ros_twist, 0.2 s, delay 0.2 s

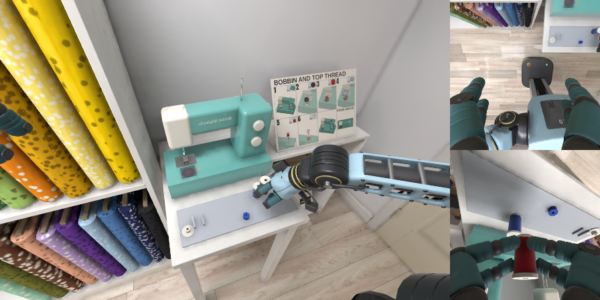R 414 -245 99, 47 25 -84, -46 89 1, 6, tips 19 -13 106, 19 10 104, -19 20 109, -19 -20 109. L 302 172 467, 0 0 -100, 0 -100 0, 112, tips 19 66 131, 19 -66 131, -19 -66 131, -19 66 131. Base. Head -18 42. Camera 131 -27 560, 71 -23 -67, -31 -95 0

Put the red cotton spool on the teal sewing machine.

right_twist: {linear: {x: 0.116, y: -0.005, z: 0.214}, angular: {x: 0.02, y: -0.04, z: -0.42}}
right_gripper: {position: 0.006}
right_thumb: {thumb_x: 0.000, thumb_y: 0.000, thumb_z: 0.000}
right_index: {index_x: 0.000, index_y: 0.000, index_z: 0.000}
right_middle: {middle_x: 0.000, middle_y: 0.000, middle_z: 0.000}
right_ring: {ring_x: 0.000, ring_y: 0.000, ring_z: 0.000}
left_twist: {linear: {x: 0.000, y: 0.000, z: 0.000}, angular: {x: 0.00, y: 0.00, z: 0.00}}
left_gripper: {position: 0.112}
left_thumb: {thumb_x: 0.000, thumb_y: 0.000, thumb_z: 0.000}
left_index: {index_x: 0.000, index_y: 0.000, index_z: 0.000}
left_middle: {middle_x: 0.000, middle_y: 0.000, middle_z: 0.000}
left_ring: {ring_x: 0.000, ring_y: 0.000, ring_z: 0.000}
cmd_vel: {linear: {x: 0.000, y: 0.000}, angular: {z: 0.00}}
head: {pan: 0.00, tilt: 0.00}
